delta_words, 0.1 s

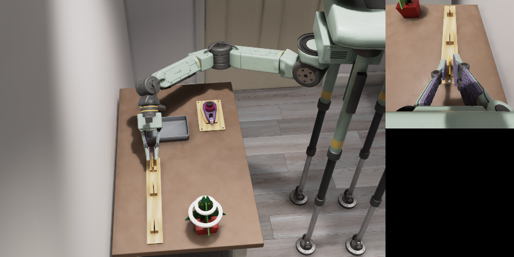R -162 1257 1085, 6 64 -76, -100 0 -8, 14. Base. Camera 2108, -1 72 70, 100 2 0

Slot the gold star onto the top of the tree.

R down 2 near 2 tipaway 0 B500500500
